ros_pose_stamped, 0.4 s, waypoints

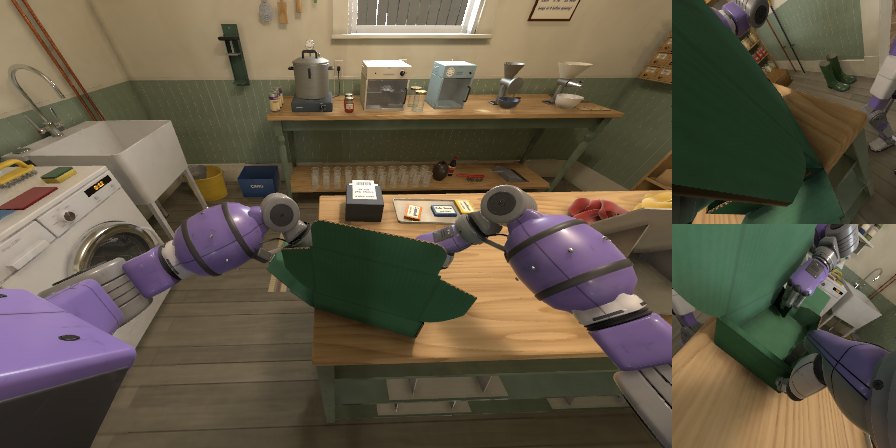R 504 -62 933, -2 -7 -100, -16 98 -7, 0, tips 18 47 121, 22 67 126, 6 44 66, -13 84 116. L 401 141 914, 0 0 -100, -4 100 0, 0, tips 11 -37 124, 17 -47 124, 6 -45 63, -10 -43 56. Base. Head 20 42. Camera 137 29 1379, 69 26 -67, 35 -94 0
right_pose: {position: {x: 0.5036, y: -0.0616, z: 0.9329}, orientation: {x: 0.081, y: -0.996, z: 0.034, w: 0.012}}
right_gripper: {position: 0.0000}
right_thumb: {thumb_x: 0.0175, thumb_y: 0.0468, thumb_z: 0.1210}
right_index: {index_x: 0.0216, index_y: 0.0673, index_z: 0.1264}
right_middle: {middle_x: 0.0064, middle_y: 0.0439, middle_z: 0.0655}
right_ring: {ring_x: -0.0129, ring_y: 0.0836, ring_z: 0.1158}
left_pose: {position: {x: 0.4012, y: 0.1407, z: 0.9141}, orientation: {x: -0.022, y: 1.000, z: 0.001, w: 0.002}}
left_gripper: {position: 0.0000}
left_thumb: {thumb_x: 0.0115, thumb_y: -0.0372, thumb_z: 0.1238}
left_index: {index_x: 0.0175, index_y: -0.0473, index_z: 0.1240}
left_middle: {middle_x: 0.0064, middle_y: -0.0447, middle_z: 0.0631}
left_ring: {ring_x: -0.0099, ring_y: -0.0429, ring_z: 0.0556}
base: {forward: 0.0000, left: 0.0000, turn_left: 0.000}
head: {pan: 0.355, tilt: 0.738}

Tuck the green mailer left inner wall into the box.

right_pose: {position: {x: 0.5033, y: -0.0619, z: 0.9256}, orientation: {x: 0.083, y: -0.996, z: 0.035, w: 0.013}}
right_thumb: {thumb_x: 0.0181, thumb_y: 0.0585, thumb_z: 0.1152}
right_index: {index_x: 0.0212, index_y: 0.0607, index_z: 0.1252}
right_ring: {ring_x: -0.0121, ring_y: 0.0836, ring_z: 0.1158}
left_pose: {position: {x: 0.4013, y: 0.1411, z: 0.9062}, orientation: {x: -0.023, y: 1.000, z: 0.001, w: 0.000}}
left_gripper: {position: 0.0005}
left_thumb: {thumb_x: 0.0185, thumb_y: -0.0592, thumb_z: 0.1158}
left_index: {index_x: 0.0205, index_y: -0.0312, index_z: 0.1161}
left_middle: {middle_x: 0.0064, middle_y: -0.0448, middle_z: 0.0631}
left_ring: {ring_x: -0.0099, ring_y: -0.0430, ring_z: 0.0555}
head: {pan: 0.357, tilt: 0.737}
